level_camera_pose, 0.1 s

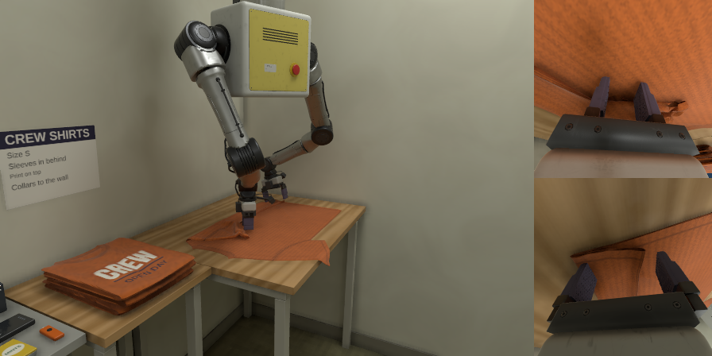R 48 491 1785, 24 96 -12, 86 -27 -44, 93. L -74 497 1402, 0 100 0, 17 0 -99, 40. Base. Camera 1302, 0 21 98, 100 -1 0
R512623696524596488586473456093 L482624601500600500517500401040 B500500500

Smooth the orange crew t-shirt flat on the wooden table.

R512623696525596487585472456094 L479625600500600500516500401040
